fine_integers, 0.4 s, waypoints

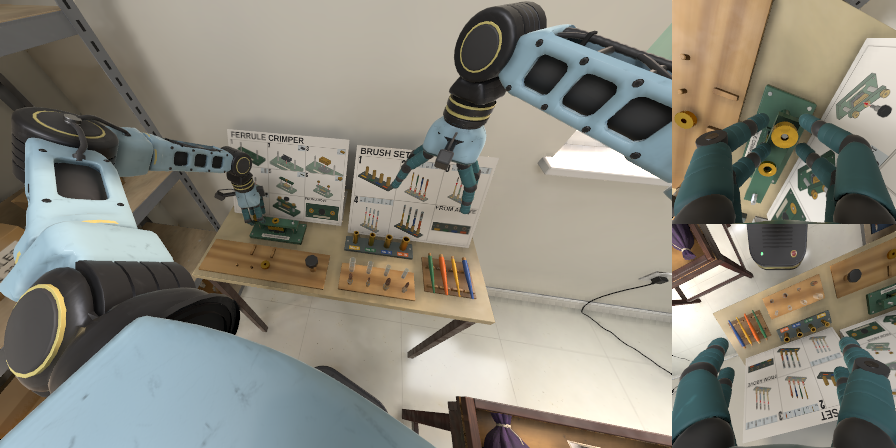R 487 46 369, 0 0 -100, 0 100 0, 112, tips 19 -66 131, 19 66 131, -19 66 131, -19 -66 131. L 409 524 80, 0 -1 -100, 74 68 0, 30, tips 19 23 131, 19 -23 131, -19 -22 131, -19 21 131. Base. Camera 119 41 661, 54 32 -78, 51 -86 0
48712,4553,36862,-4,-31397,25,11170,1857,-6585,13116,1857,6569,13121,-1857,6569,13121,-1857,-6570,13121,40887,52382,8039,12615,28748,-72,2992,1854,2305,13070,1857,-2307,13108,-1857,-2245,13101,-1857,2124,13086,0,0,0

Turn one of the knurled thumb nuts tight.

48723,4593,36853,-2,-31405,32,11170,1857,-6583,13117,1857,6567,13123,-1857,6567,13123,-1857,-6567,13123,41515,52655,8315,-4221,31153,-36,2938,1854,2315,13089,1857,-2359,13080,-1857,-2308,13081,-1857,2289,13094,-9,-2,1
